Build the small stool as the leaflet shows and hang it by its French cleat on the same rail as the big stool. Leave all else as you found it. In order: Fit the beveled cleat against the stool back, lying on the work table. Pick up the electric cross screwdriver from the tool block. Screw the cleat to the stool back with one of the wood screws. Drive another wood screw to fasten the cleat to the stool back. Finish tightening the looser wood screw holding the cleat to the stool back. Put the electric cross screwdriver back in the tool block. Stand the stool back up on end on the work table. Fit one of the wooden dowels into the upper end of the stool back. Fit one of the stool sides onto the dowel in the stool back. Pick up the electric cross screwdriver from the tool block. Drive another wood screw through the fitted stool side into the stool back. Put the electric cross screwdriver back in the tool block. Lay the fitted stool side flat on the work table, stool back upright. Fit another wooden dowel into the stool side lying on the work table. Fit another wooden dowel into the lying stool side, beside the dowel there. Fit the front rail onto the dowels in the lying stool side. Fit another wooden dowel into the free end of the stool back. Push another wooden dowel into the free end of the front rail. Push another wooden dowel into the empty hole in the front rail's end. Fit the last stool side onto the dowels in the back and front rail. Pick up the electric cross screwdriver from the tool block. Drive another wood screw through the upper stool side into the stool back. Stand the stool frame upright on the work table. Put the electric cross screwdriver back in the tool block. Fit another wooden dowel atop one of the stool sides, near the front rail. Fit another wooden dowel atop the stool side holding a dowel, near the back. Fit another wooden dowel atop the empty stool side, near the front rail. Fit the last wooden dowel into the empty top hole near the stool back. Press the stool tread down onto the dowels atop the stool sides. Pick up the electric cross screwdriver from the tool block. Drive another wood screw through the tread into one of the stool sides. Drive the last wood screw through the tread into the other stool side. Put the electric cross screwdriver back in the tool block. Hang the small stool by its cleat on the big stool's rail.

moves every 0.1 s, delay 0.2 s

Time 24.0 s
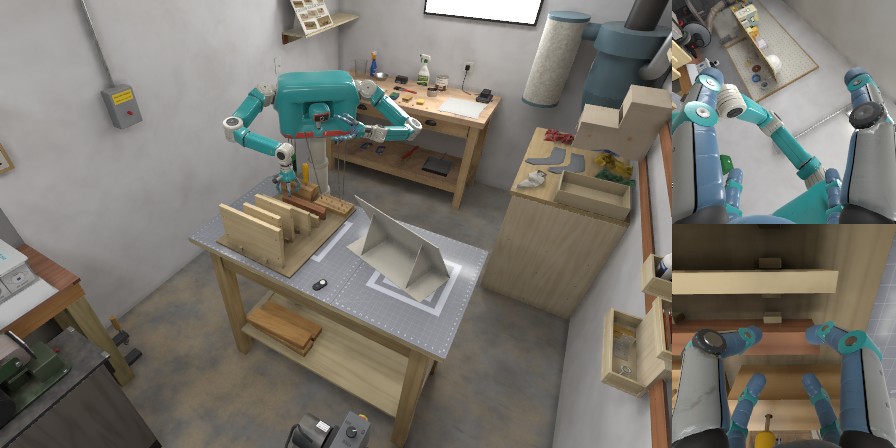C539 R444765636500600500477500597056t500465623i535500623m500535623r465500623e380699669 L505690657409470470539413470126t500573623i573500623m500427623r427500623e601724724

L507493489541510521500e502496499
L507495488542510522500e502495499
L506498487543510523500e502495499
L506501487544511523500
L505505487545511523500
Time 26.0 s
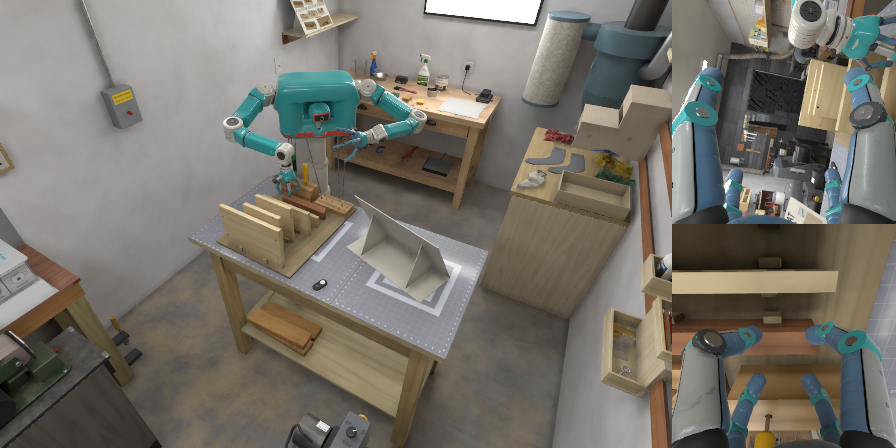C539 R443765636500600500477500597056t500465623i535500623m500535623r465500623e380699669 L508707645415500447454548574126t500573623i573500623m500427623r427500623e606712722

L495500512532506515500e501498500
L495499512529506514500e501496499
L496498511527505513500
L497497510524504512500
L497497509522504510500
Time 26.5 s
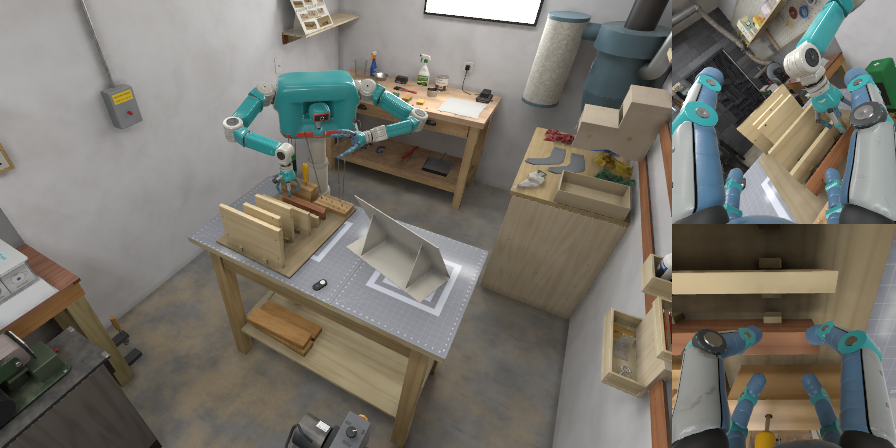C539 R443765636500600500477500597056t500465623i535500623m500535623r465500623e380699669 L505709651409504459459480589126t500573623i573500623m500427623r427500623e607710722

L497497508519504509500
L498496507516503508500e501497500
L499496506514503506500
L499496505511502505500
L499497504508501504500
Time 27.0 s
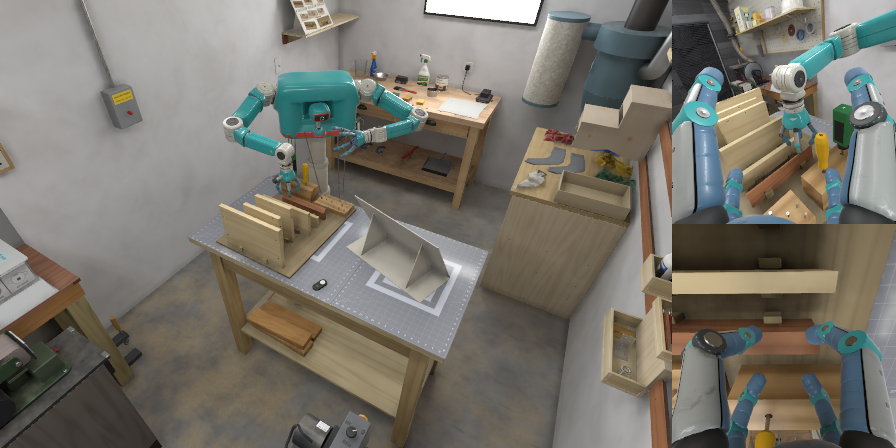C539 R443765636500600500477500597056t500465623i535500623m500535623r465500623e380699669 L503708656406501466472440575126t500573623i573500623m500427623r427500623e607709722

L499498503505501502500
L500498501502501501500
hold
hold
hold
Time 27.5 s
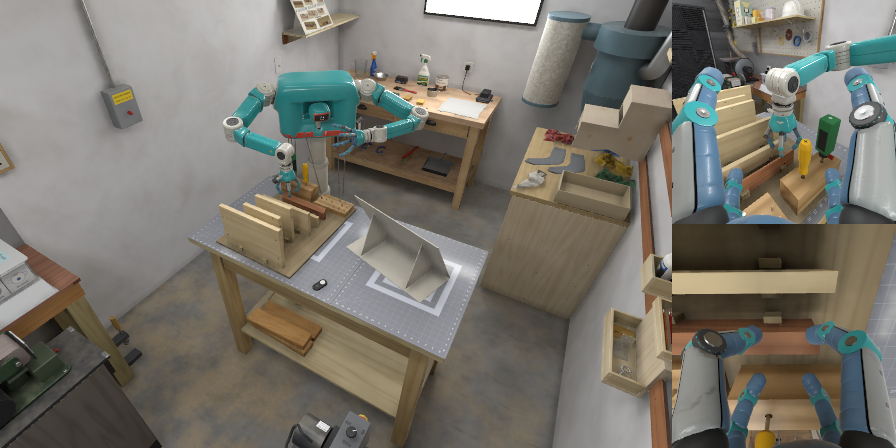C539 R443765636500600500477500597056t500465623i535500623m500535623r465500623e380699669 L503707657405500469478429567126t500573623i573500623m500427623r427500623e607708722

hold
L500498502
L500497503
hold
hold
